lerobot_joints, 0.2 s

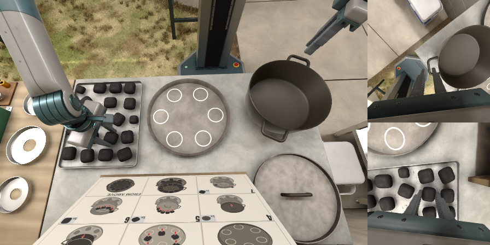R joints -66 134 30 79 119 -55 -61, 652 -487 830, 0 0 -100, 97 -25 0, 43. L joints 101 56 -93 140 -80 81 -34, 407 206 966, 0 -14 -99, 88 -47 7, 22. Torso joints 656. Camera 824 -205 1426, -34 -2 -94, 2 100 -3
{"right_j1.pos": -66.1, "right_j2.pos": 134.5, "right_j3.pos": 30.5, "right_j4.pos": 79.0, "right_j5.pos": 119.4, "right_j6.pos": -54.8, "right_j7.pos": -60.8, "right_grip.pos": 33, "left_j1.pos": 101.3, "left_j2.pos": 55.5, "left_j3.pos": -92.7, "left_j4.pos": 139.6, "left_j5.pos": -80.3, "left_j6.pos": 81.3, "left_j7.pos": -34.4, "left_grip.pos": 17, "t1.pos": 655.7}

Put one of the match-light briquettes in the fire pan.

{"right_j1.pos": -65.3, "right_j2.pos": 134.3, "right_j3.pos": 30.5, "right_j4.pos": 79.2, "right_j5.pos": 119.5, "right_j6.pos": -55.5, "right_j7.pos": -60.8, "right_grip.pos": 26, "left_j1.pos": 101.3, "left_j2.pos": 55.5, "left_j3.pos": -92.7, "left_j4.pos": 139.6, "left_j5.pos": -80.3, "left_j6.pos": 81.3, "left_j7.pos": -34.4, "left_grip.pos": 17, "t1.pos": 655.7}
